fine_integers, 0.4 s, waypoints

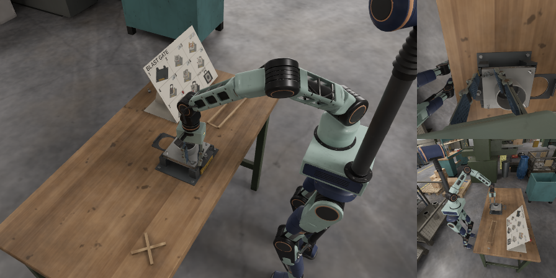R 493 250 95, 0 1 -100, 97 23 1, 43. Base. Camera 6 1011 1140, 33 -61 -72, -88 -47 -1
49306,25014,9497,19434,24677,115,4298,0,0,0

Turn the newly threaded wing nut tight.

49407,24984,9572,10339,29606,165,194,-3,23,1
